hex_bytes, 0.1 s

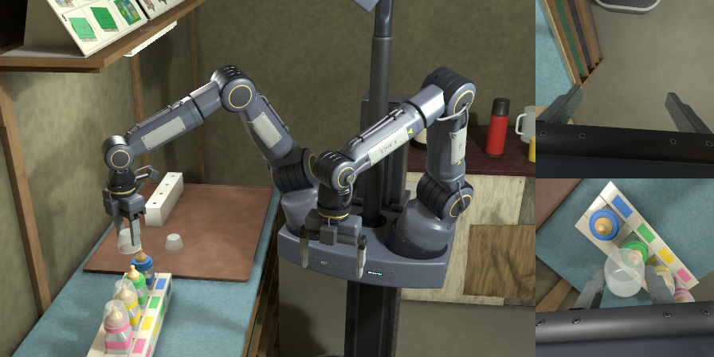R -357 748 1307, 0 100 0, 74 0 -67, 51. L 128 709 1102, 0 100 0, 93 0 -37, 110. Base. Camera 988, -1 41 91, 100 1 0

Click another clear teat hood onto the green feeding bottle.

7DC83E8FD800800800A15800800800800800800000800800800
